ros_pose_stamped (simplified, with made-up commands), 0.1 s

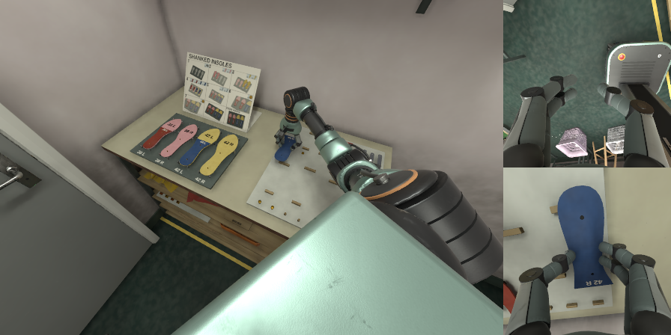R 508 -529 899, 0 0 -100, 94 34 0, 34, tips 0 -26 145, 12 25 147, -12 26 147. L 207 290 774, -3 13 -99, -11 -99 -12, 30, tips 0 24 145, 12 -23 147, -12 -23 147. Base. Head -36 52. Camera 113 -46 1512, 50 -36 -79, -59 -81 0
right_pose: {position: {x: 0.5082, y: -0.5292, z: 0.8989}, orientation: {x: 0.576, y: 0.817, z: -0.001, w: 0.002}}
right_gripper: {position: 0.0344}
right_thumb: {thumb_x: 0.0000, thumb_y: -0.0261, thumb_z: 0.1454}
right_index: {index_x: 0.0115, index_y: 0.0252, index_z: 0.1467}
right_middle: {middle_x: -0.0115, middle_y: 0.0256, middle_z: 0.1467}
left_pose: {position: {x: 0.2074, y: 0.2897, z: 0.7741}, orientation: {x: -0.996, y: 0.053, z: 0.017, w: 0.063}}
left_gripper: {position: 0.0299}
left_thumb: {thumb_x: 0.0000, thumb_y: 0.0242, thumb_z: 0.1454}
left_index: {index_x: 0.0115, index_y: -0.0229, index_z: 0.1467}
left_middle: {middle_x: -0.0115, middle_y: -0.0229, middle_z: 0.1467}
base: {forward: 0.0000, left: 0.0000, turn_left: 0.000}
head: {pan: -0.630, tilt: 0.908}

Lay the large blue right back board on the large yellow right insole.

right_pose: {position: {x: 0.5326, y: -0.4784, z: 0.8986}, orientation: {x: 0.576, y: 0.818, z: 0.000, w: 0.001}}
right_gripper: {position: 0.0195}
right_thumb: {thumb_x: 0.0000, thumb_y: -0.0107, thumb_z: 0.1402}
right_index: {index_x: 0.0115, index_y: 0.0123, index_z: 0.1428}
right_middle: {middle_x: -0.0115, middle_y: 0.0127, middle_z: 0.1429}
left_pose: {position: {x: 0.2070, y: 0.2897, z: 0.7742}, orientation: {x: -0.997, y: 0.053, z: 0.017, w: 0.062}}
left_thumb: {thumb_x: 0.0000, thumb_y: 0.0237, thumb_z: 0.1449}
left_index: {index_x: 0.0115, index_y: -0.0233, index_z: 0.1462}
left_middle: {middle_x: -0.0115, middle_y: -0.0233, middle_z: 0.1462}
base: {forward: 0.0001, left: 0.0002, turn_left: 0.000}
